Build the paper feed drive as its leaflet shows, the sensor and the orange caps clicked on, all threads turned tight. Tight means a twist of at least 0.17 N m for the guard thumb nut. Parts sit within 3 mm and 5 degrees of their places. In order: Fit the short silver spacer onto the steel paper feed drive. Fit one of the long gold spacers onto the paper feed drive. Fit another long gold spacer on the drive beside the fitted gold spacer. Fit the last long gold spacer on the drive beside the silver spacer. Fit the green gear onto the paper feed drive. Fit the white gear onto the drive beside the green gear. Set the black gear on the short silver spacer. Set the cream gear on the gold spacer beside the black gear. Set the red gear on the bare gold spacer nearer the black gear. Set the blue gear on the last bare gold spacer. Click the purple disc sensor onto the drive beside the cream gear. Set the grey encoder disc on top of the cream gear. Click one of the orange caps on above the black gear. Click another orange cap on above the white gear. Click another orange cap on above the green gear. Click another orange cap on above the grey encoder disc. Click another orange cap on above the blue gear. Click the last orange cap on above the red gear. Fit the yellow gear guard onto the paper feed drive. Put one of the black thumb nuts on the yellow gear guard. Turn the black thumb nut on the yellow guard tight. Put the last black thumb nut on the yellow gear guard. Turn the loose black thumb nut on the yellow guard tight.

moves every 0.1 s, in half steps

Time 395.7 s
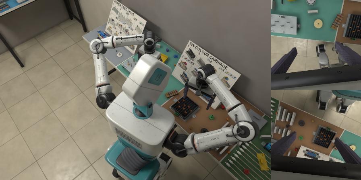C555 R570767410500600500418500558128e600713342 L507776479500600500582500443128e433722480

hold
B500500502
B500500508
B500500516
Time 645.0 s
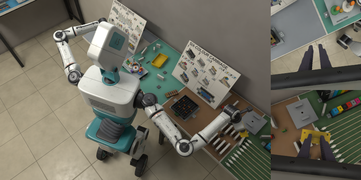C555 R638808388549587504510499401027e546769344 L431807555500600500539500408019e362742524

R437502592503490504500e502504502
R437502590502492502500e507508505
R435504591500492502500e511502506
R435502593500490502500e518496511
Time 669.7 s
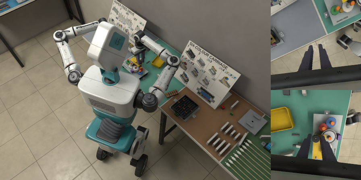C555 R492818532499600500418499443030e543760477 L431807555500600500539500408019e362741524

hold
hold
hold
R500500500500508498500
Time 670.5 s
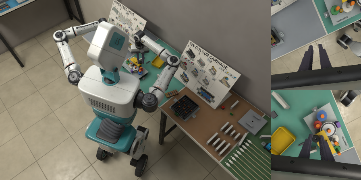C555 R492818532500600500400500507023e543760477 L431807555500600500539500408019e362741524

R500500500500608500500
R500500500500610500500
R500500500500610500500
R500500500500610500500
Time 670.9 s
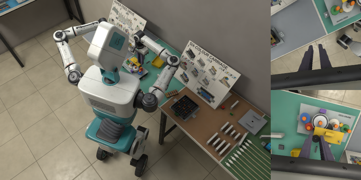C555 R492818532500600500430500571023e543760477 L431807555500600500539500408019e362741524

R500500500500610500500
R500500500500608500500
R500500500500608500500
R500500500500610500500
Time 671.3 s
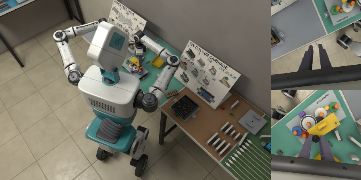C555 R492818532500600500516500599023e543760477 L431807555500600500539500408019e362741524

R500500500500610500500
R500500500500610500500
R500500500500610500500
R500500500500610500500
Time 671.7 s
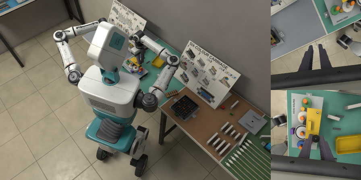C555 R492818532500600500584500553023e542759477 L431807555500600500539500408019e362741524

R500500500500608500500
R500500500500608500500
R500500500500610500500
R500500500500610500500
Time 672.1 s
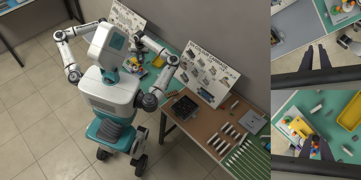C555 R492818532500600500596500473023e542759477 L431807555500600500539500408019e362741524

R500500500500610500500
R500500500500610500500
R500500500502610500500
R500500500502610500500
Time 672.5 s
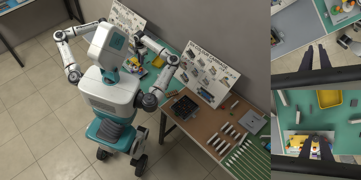C555 R492818532501600500544500410023e543758477 L431807555500600500539500408019e362741524

R500500500500608502500
R500500500500608502500
R500500500500610500500
R500500500500602500500
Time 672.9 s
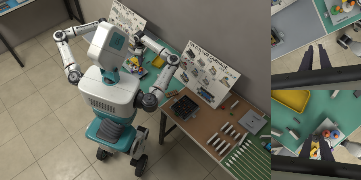C555 R492818532500600500464500407023e543758477 L431807555500600500539500408019e362741524

R500500500500564500500
hold
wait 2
R500500500500500500510
R500500500500500500507
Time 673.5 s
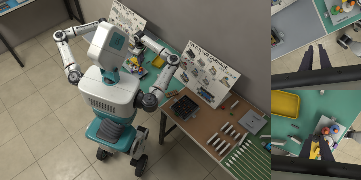C555 R492818532500600500448500415023e543757477 L431807555500600500539500408019e362741524

hold
hold
hold
hold
R500500500500474500500
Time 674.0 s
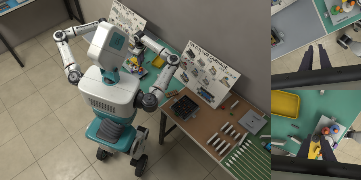C555 R492818532500600500448500415030e543757477 L431807555500600500539500408019e362741524

R500500500500430500500
R500500500500402500500
R500500500500392500500
R500500500500390500500
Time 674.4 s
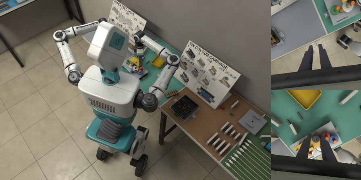C555 R492818532500600500511500401030e543758477 L431807555500600500539500408019e362741524

R500500500500390500500
R500500500500392500500
R500500500500392500500
R500500500500390500500
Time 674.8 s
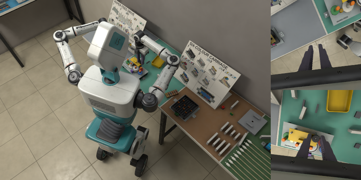C555 R492818532500600500581500441030e543759477 L431807555500600500539500408019e362741524

R500500500502390500500
R500500500502390500500
R500500500500390500500
R500500500500392500500
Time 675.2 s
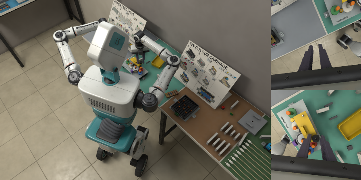C555 R492818532500600500598500521030e543759477 L431807555500600500539500408019e362741524

R500500500500392500500
R500500500500390500500
R500500500500390500500
R500500500500392498500
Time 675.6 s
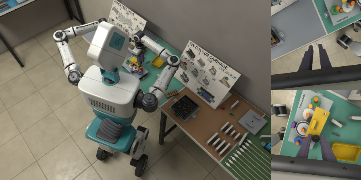C555 R492818532500600500550500587030e543760477 L431807555500600500539500408019e362741524

R500500500500392498500
R500500500500390500500
R500500500500390500500
R500500500500390500500
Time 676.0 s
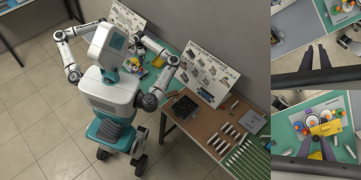C555 R492818532500600500479500598030e543760477 L431807555500600500539500408019e362741524

R500500500500390500500
R500500500500392500500
R500500500500392498500
R500500500500390498500
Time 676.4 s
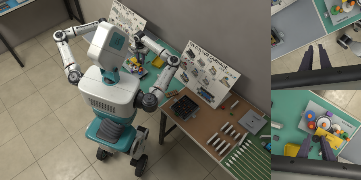C555 R492818531500600500409500541030e543760477 L431807555500600500539500408019e362741524

R500500500500390500500
R500500500500392500500
R500500500500392500500
R500500500500416500500
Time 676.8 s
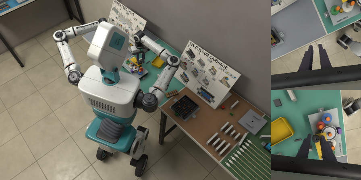C555 R492818531500600500408500460030e543760477 L431807555500600500539500408019e362741524

R500500500500460500500
hold
hold
R500500500500500500470
hold
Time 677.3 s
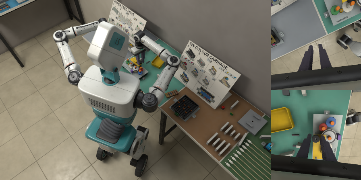C555 R492818531500600500417500444030e543760477 L431807555500600500539500408019e362741524

hold
hold
hold
hold
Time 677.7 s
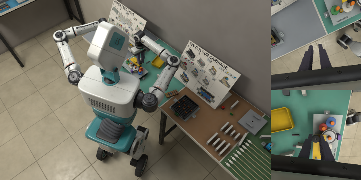C555 R492818532500600500417500444024e543760477 L431807555500600500539500408019e362741524

R500500500500524500500
R500500500500570500500
R500500500500600500500
R500500500500608500500
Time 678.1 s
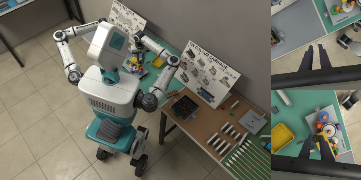C555 R492818531500600500400500496024e543760477 L431807555500600500539500408019e362741524

R500500500500608500500
R500500500500610500500
R500500500500610500500
R500500500500608500500
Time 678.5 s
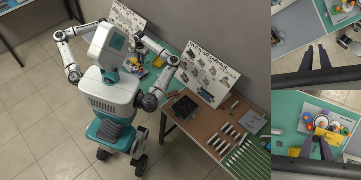C555 R492818532500600500430500571024e543760477 L431807555500600500539500408019e362741524

R500500500500608500500
R500500500500610500500
R500500500500610500500
R500500500500610502500
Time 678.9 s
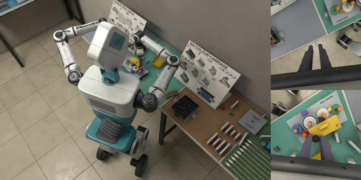C555 R492818532500600500496500600024e542760477 L431807555500600500539500408019e362741524

R500500500500610502500
R502500500500610500500
R502500500500608500500
R500500500500608500500
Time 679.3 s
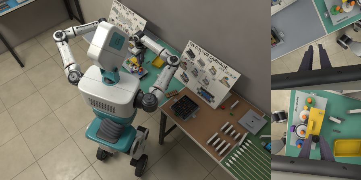C555 R492818532500600500578500563024e543759477 L431807555500600500539500408019e362741524

R500500500500610500500
R500500500500610500500
R500500498500610500500
R500502498500610502500
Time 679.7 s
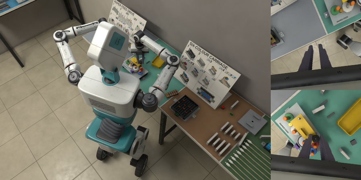C555 R492818532500600500599500484024e543759477 L431807556500600500539500408019e362741524

R500502498500608502500
R500500498500608500500
R500500498500610500500
R500500498500610502500
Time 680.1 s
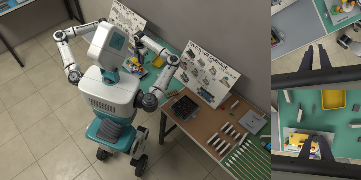C555 R492818532500600500554500416024e543758477 L431807556500600500539500408019e362741524

R500500500500610502500
R500500500500608500500
R500500500500608500500
R500500500500610500500
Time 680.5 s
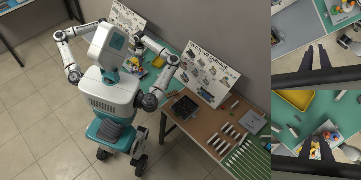C555 R492818532500600500484500401024e543758477 L431807555500600500539500408019e362741524

R500500500500586500500
R500500500500540500500
hold
hold
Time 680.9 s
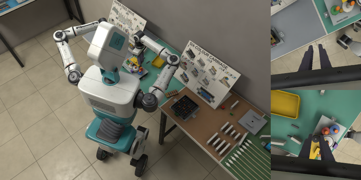C555 R492818532500600500448500415024e543758477 L431807555500600500539500408019e362741524

R500500500500500502510
R500500500500500502506
R500500500500500500500
hold
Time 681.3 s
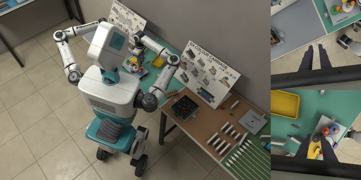C555 R492818532500600500448500415034e543758477 L431807555500600500539500408019e362741524

R500500500500492500500
R500500500500454500500
R500500500500412500500
R500500500500394500500
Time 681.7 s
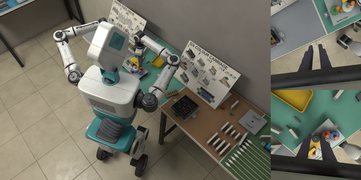C555 R492818532500600500480500402030e543758477 L431807555500600500539500408019e362741524

R500500500500392500500
R500502500500390500500
R498502500500390500500
R500500500500390500500
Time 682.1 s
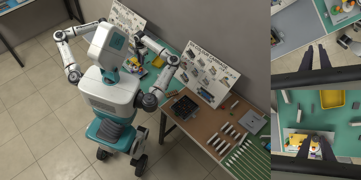C555 R492818532500600500568500426030e543759477 L431807555500600500539500408019e362741524

R500500500502390500500
R500500500502392500500
R500500500500392498500
R500500500500390498500
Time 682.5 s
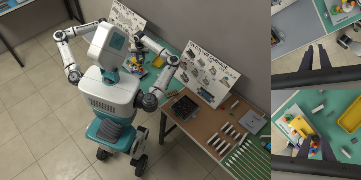C555 R492818532500600500600500490030e543759477 L431807555500600500539500408019e362741524

R500500500500390500500
R500500500500390500500
R500500500500392500500
R500500500500392500500
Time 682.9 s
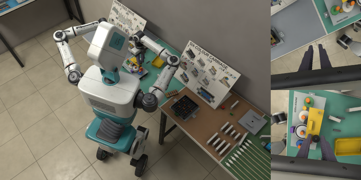C555 R492818532500600500567500575030e543760477 L431807555500600500539500408019e362741524

R500500500500390500500
R500500500500390500500
R500500500500390500500
R500500500500392500500
